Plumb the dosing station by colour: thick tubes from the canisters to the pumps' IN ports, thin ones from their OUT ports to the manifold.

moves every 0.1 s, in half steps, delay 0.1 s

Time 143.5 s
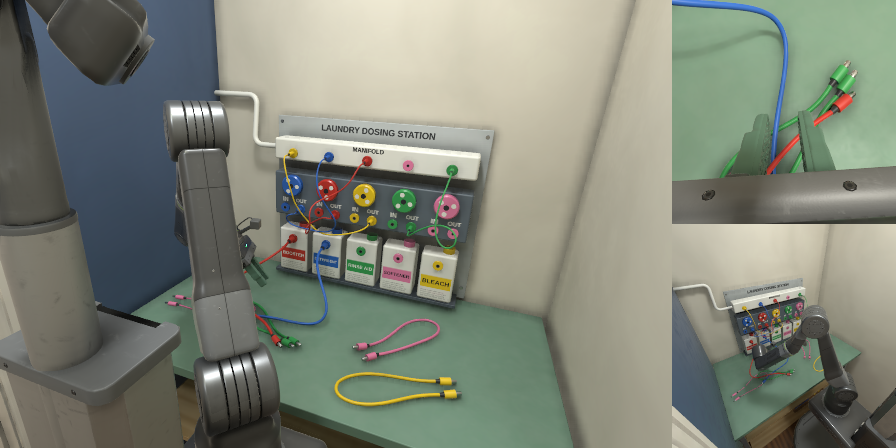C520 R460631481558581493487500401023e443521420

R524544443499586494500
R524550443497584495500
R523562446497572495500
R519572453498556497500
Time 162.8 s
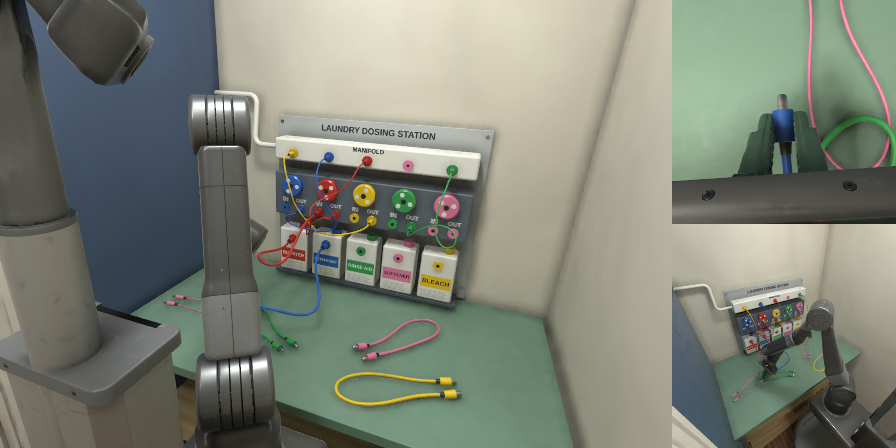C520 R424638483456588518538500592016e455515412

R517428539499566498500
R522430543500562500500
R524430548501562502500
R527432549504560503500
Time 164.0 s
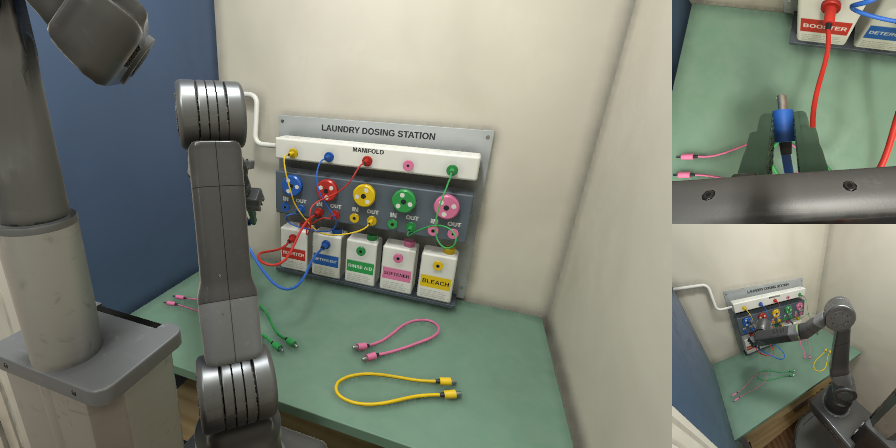C520 R446594519515583554596500473016e454512404

R547512602503520501500
R544530604
R539530595502502499500
R530520570
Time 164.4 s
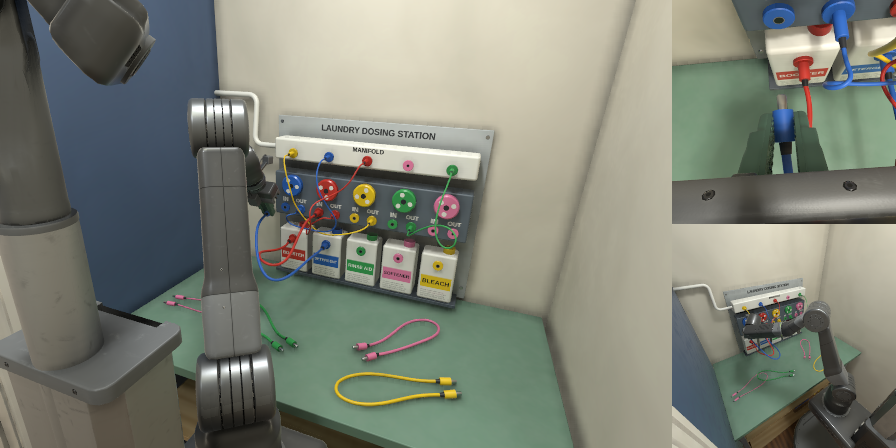C520 R456598542520582553594500465016e453521424

R519510547
R512502521
hold
hold
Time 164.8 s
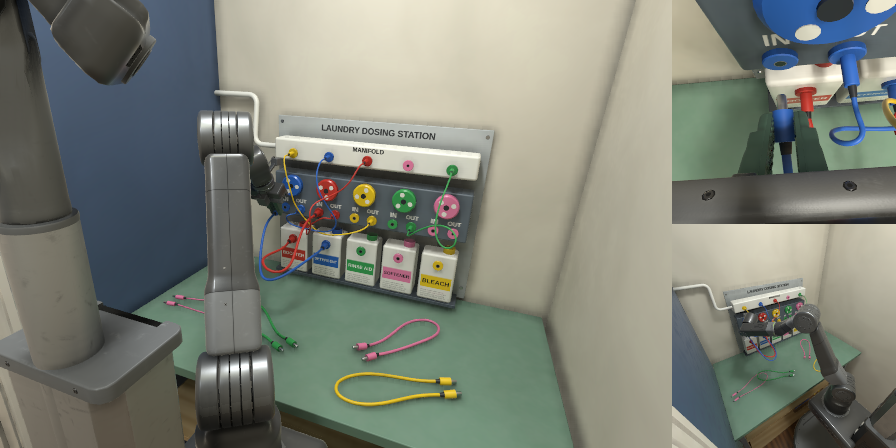C520 R458600548520582554594500465016e453524429

hold
hold
hold
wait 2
R504496507
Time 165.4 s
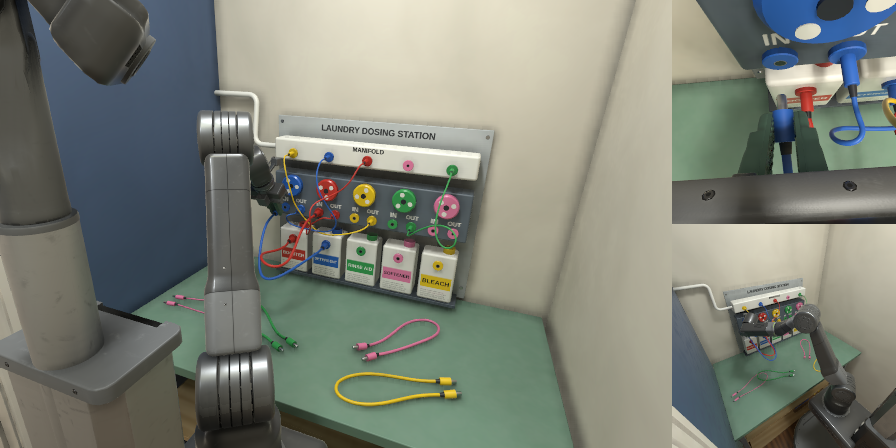C520 R458600548520582554594500465016e453524429

R508496518498500501500
R510496522
R511496519
R510496515
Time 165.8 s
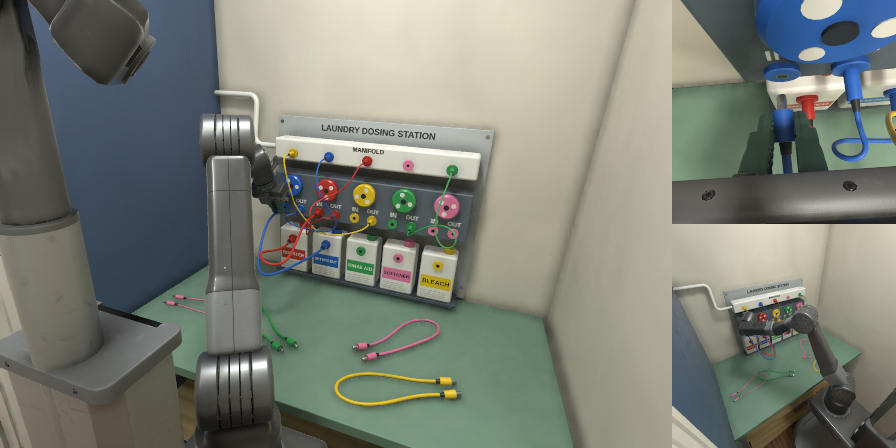C520 R460600552520582553594500465016e453527433

R508496514
R507498512
R506498510
hold
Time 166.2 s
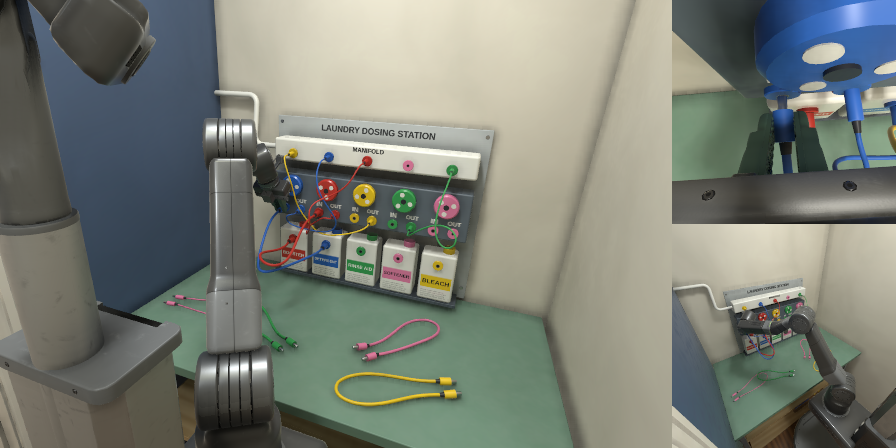C520 R461599555520582553594500465016e453528436

R502498503
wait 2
R505498513503500498500
R508500523
R512500530504500500500
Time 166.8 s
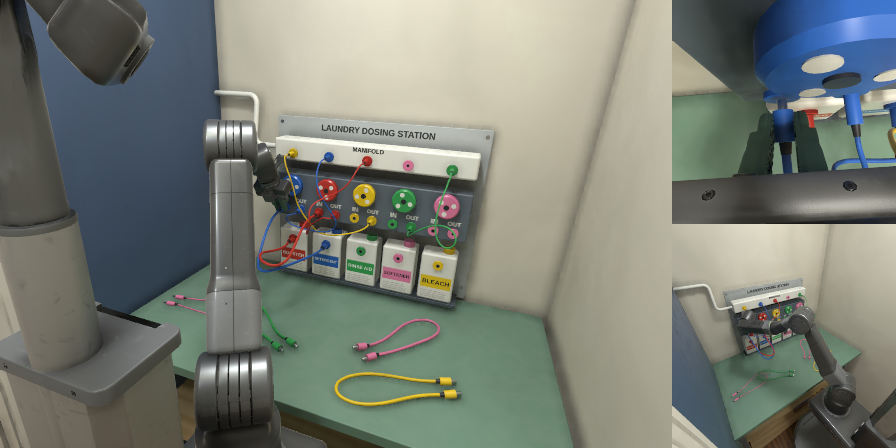C520 R462599557521582553593500464016e453529437

R512500534506498499500
R512500534508498498500
R509500529
R503500510504498500500
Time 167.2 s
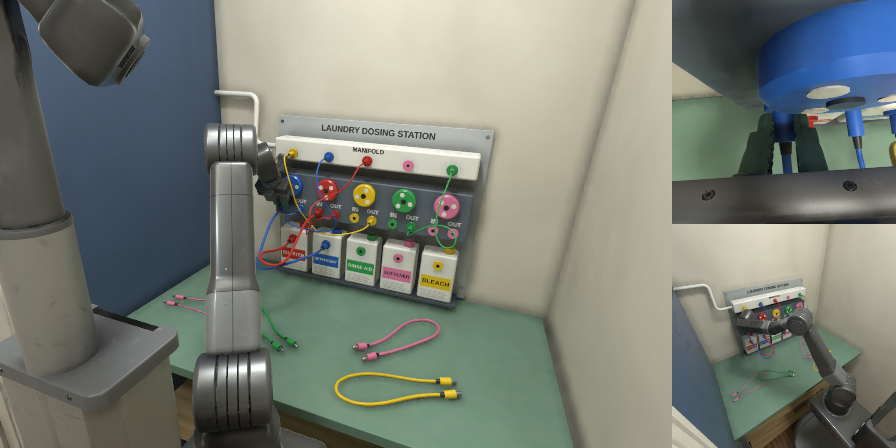C520 R462599558521583552593499464016e453531439

R498498497503498501500
R498498492
R497498490501500502514
R497498490
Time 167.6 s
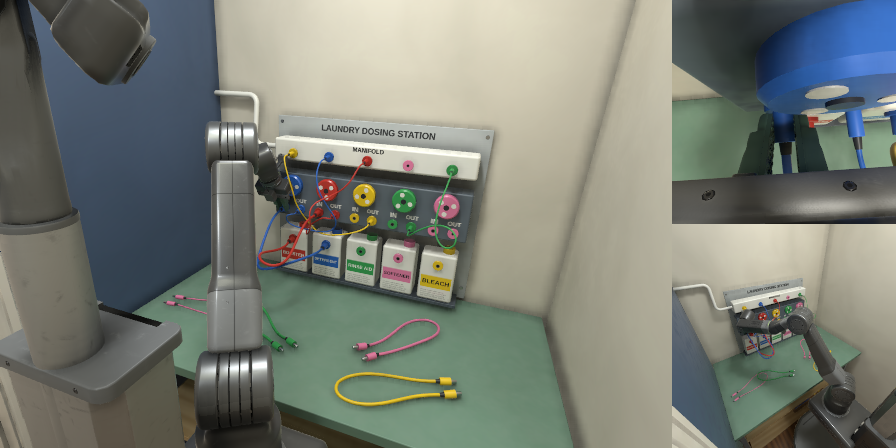C520 R462599558520582553594500465016e453529437

hold
hold
hold
hold
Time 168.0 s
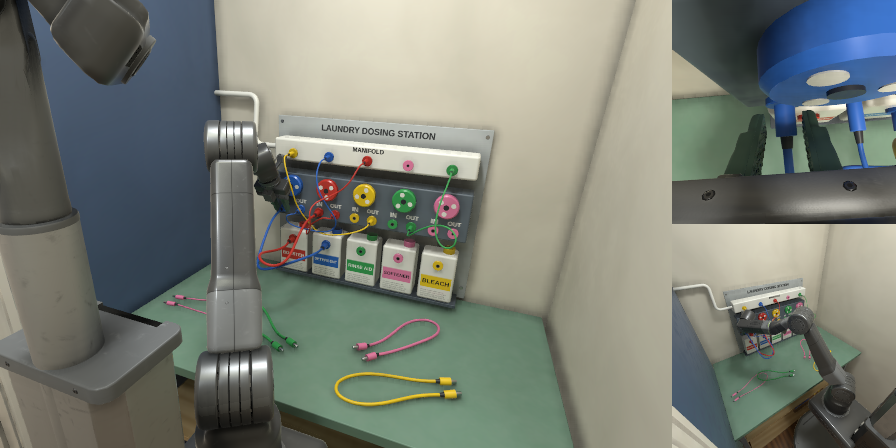C520 R461599557520582553593500465030e453529437

hold
hold
R503498496
hold
R503496496
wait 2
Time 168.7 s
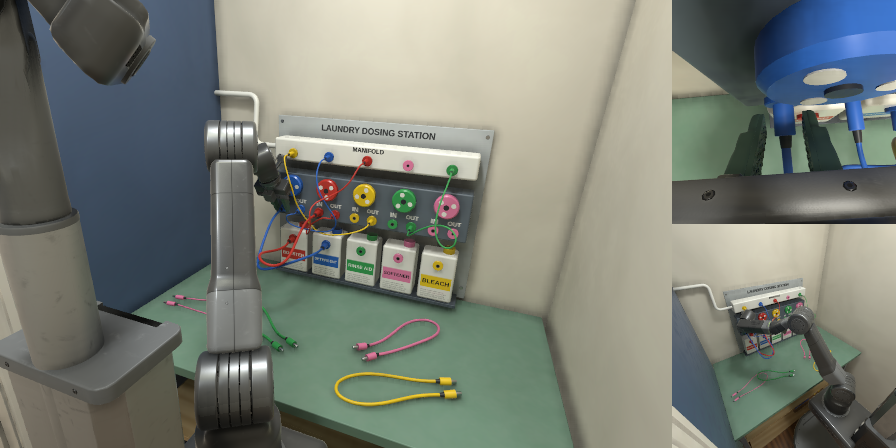C520 R462599557520583553593500465030e453529436

hold
R495482482
R489464463
R482452446
R478454436
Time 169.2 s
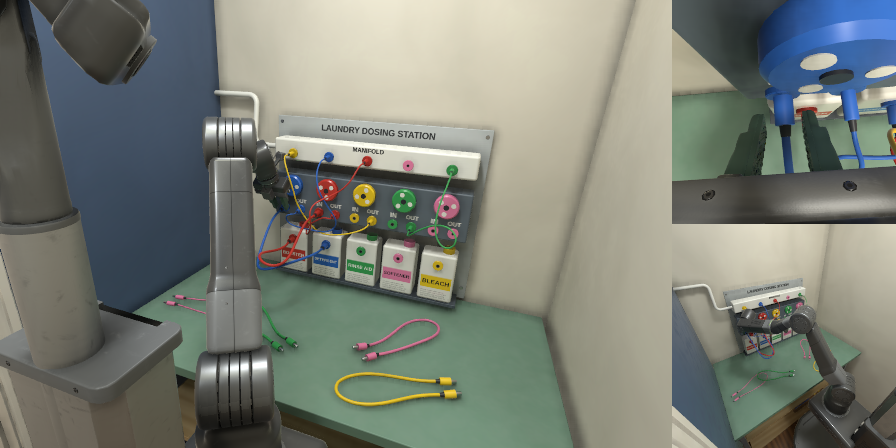C520 R460594552520582553594500465030e453524430

R478456432
R478458432
R478460432
R476462431500498500500
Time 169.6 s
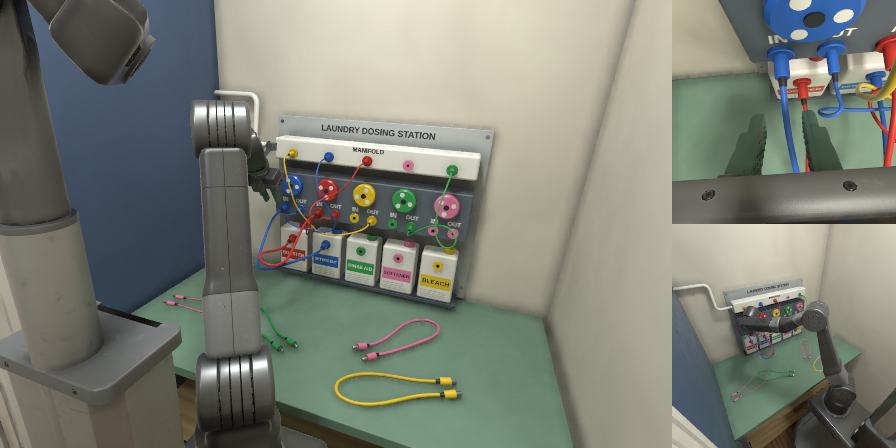C520 R455585538520582553594500465030e454517416

R474466428500496500500
R472474424498490501500
R473494410494476501500
R480518394492462502500
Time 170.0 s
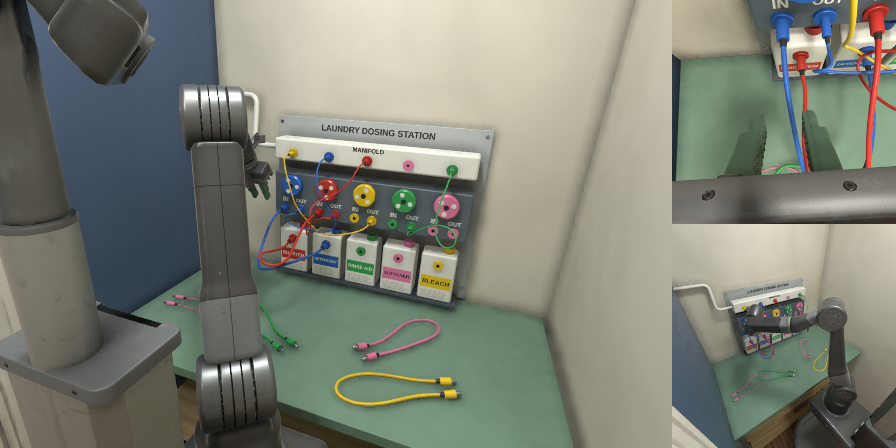C520 R448579522516583554596500471030e456511400

R510538394491452500500
R538550403491448500500
R557556421491448500500
R562556431493450499500
